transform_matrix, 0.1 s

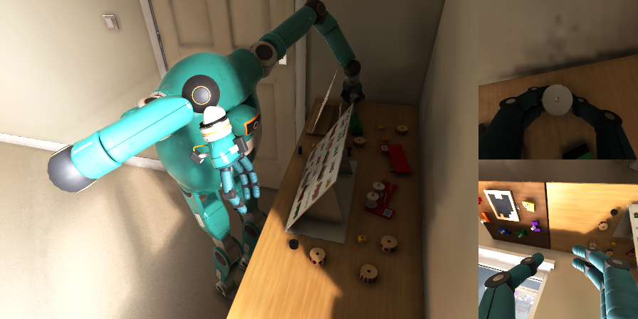R 441 -299 401, 43 -6 -90, -41 88 -25, 44, tips 0 -31 146, 12 30 147, -12 30 147. L 149 760 41, -13 43 -90, 99 14 -7, 17, tips 0 19 145, 12 -16 147, -12 -15 146. Base. Camera 812 -636 907, -58 52 -62, 73 67 -11
right matrix: -0.807 -0.409 0.425 0.441 -0.476 0.877 -0.060 -0.299 -0.349 -0.251 -0.903 0.401; gripper: 0.044; thumb: 0.000 -0.031 0.146; index: 0.012 0.030 0.147; middle: -0.012 0.030 0.147
left matrix: -0.099 0.987 -0.125 0.149 0.893 0.144 0.426 0.760 0.439 -0.069 -0.896 0.041; gripper: 0.017; thumb: 0.000 0.019 0.145; index: 0.012 -0.016 0.147; middle: -0.012 -0.015 0.146
base: 0.000 0.000 0.000

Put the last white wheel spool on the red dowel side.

right matrix: -0.807 -0.409 0.426 0.441 -0.476 0.877 -0.060 -0.299 -0.349 -0.251 -0.903 0.401
left matrix: 0.011 0.999 -0.041 0.177 0.906 0.007 0.424 0.746 0.424 -0.042 -0.905 0.069; gripper: 0.003; thumb: 0.000 0.005 0.140; index: 0.012 -0.005 0.143; middle: -0.012 -0.006 0.143
